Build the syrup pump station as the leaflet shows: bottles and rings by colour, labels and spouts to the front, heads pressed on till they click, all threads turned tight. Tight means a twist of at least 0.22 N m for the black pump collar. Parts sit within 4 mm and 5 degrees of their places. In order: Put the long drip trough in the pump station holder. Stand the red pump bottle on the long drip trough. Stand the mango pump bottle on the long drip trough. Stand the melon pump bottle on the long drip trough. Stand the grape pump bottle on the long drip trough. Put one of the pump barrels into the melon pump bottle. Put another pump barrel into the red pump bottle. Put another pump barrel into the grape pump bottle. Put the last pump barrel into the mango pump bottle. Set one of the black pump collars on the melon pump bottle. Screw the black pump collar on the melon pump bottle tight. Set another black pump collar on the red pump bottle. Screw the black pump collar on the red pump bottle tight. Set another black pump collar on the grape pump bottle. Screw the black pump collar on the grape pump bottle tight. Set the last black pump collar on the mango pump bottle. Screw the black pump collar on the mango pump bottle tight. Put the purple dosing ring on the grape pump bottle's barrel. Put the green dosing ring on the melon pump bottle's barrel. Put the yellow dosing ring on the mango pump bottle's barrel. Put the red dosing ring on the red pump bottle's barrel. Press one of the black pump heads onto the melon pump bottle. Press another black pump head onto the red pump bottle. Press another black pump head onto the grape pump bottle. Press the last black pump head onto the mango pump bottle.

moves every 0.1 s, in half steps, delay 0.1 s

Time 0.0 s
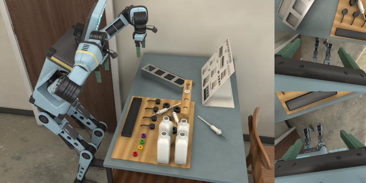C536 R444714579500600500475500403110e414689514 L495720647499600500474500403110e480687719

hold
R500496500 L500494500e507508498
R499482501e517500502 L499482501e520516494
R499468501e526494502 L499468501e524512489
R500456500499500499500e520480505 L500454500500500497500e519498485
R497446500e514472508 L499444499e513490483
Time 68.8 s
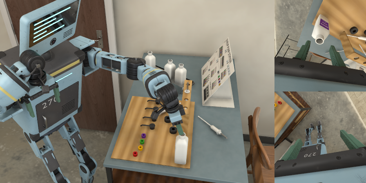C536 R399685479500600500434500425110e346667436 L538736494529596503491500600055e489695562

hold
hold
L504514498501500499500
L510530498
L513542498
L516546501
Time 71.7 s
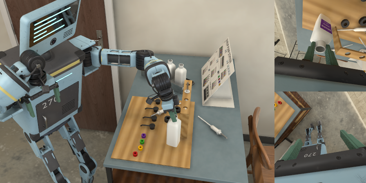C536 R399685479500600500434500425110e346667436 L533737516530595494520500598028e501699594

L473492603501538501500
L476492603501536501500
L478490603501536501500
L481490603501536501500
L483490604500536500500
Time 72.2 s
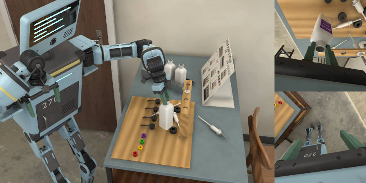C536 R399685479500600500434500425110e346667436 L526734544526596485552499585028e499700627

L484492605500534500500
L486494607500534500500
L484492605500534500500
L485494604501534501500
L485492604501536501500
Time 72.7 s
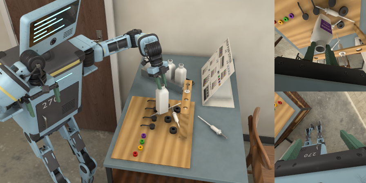C536 R399685479500600500434500425110e346667436 L522732573520595477577499563028e485698656

L484492605500536500500
L483494604500534500500e423492562
L483494604500534500500e427500552
L483492604500534500500e428502545
L484490605500534500500e432500538
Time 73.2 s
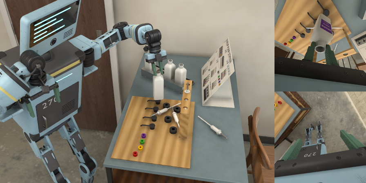C536 R399685479500600501434500425110e346667436 L518730602511595472594500535028e464696676

L485494604501534501500e444502528
L488492604500536500500e453504522
L490496605500536500500
L494498606501534501500
L500500606503534500500
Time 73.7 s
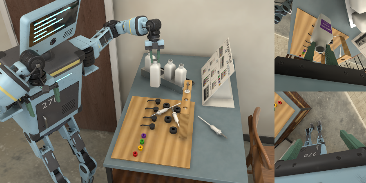C536 R399685479500600500434500425110e346667436 L516728632501595468600500502028e449697684

L507504604501534499500
L515508604500534500500e503472497
L526512601501534501500e521462489
L536516593503532500500e539468482
L537516575504526498500e545484481
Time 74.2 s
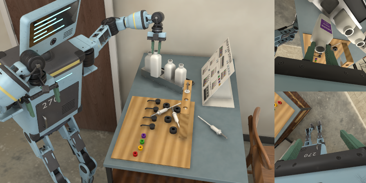C536 R399685479500600500434500425110e346667436 L519729661491595469596500471028e448692684

L532514551503518500500
L521508528501510499500
L507506510
hold
L501500499
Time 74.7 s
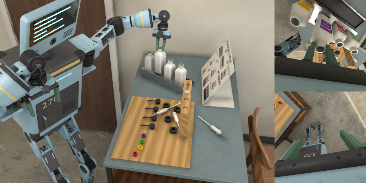C536 R399685479500600500434500425110e346667436 L526732673487595472590499457028e456690680

hold
L500504500501500501500
L499514501
L499520501
L500520500
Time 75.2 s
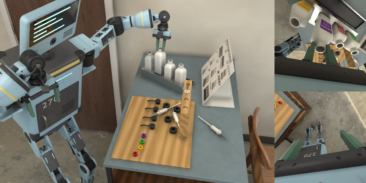C536 R399685479500600500434500425110e346667436 L526734673487595473590500457028e456690680

L500514500
L501506499
hold
hold
L500500500
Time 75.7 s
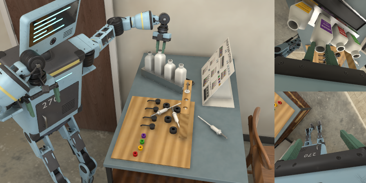C536 R399685479500600500434500425110e346667436 L526737674487595473590500457028e456691680

L500506500
L500518500
L501532499
L501544499
L503542500
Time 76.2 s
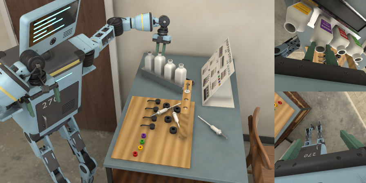C536 R399685479500600500434500425110e346667436 L526742674487595473590500457028e456691680

L501530501
L500516500
L501506499
hold
hold
L500504500501500499518
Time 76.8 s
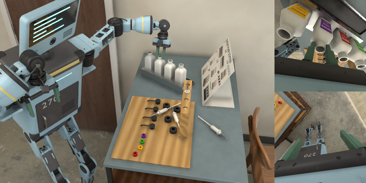C536 R399685479500600500434500425110e346666436 L526748674487595473590500457028e456692680

hold
hold
L500498500
L501496501
L502486504
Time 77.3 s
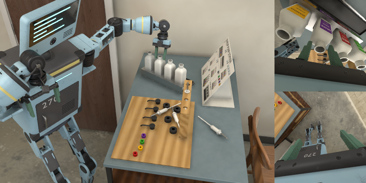C536 R399685479500600500434500425110e346667436 L526748674487596474590500457046e456692681

L503474508
L505460513
L508450518e515502492
L511456524
L515466528
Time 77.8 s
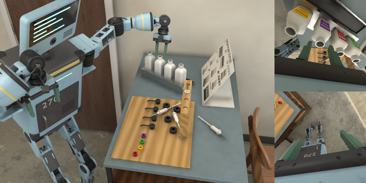C536 R399685479500600500434500425110e346667436 L527740677488596474590500457046e457691680

L512474528499500501500
L511482521
L506490511
hold
hold
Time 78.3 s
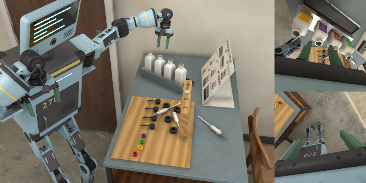C536 R399685479500600500434500425110e346667436 L530733682487595473590500457046e464692676

hold
B501500494
B503501483
B505501471
B507501460
